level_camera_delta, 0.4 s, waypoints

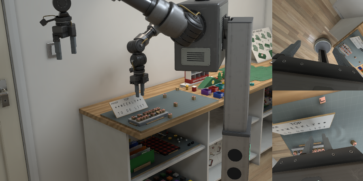R -5 639 1986, 0 100 0, 71 0 70, 30. L -301 278 1458, 0 100 0, 33 0 94, 110. Base. Camera 750, -1 30 96, 100 4 0

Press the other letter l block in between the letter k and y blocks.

R461509590501496501500 L500500500
